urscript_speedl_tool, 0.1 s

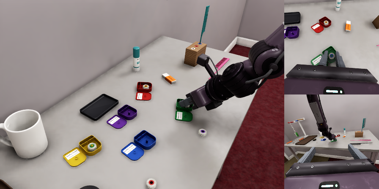R 619 259 466, -97 12 20, 21 12 97, 110. L 147 453 584, -43 73 53, 78 0 63, 24. Camera 477, 1 59 81, 100 -1 0

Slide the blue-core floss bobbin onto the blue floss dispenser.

speedl(in_tool([0.000, 0.000, 0.000, 0.00, 0.00, 0.00]), a=5) # right
rq_move(0) # right
speedl(in_tool([0.001, 0.004, 0.003, 0.02, -0.01, 0.02]), a=5) # left
rq_move(210) # left
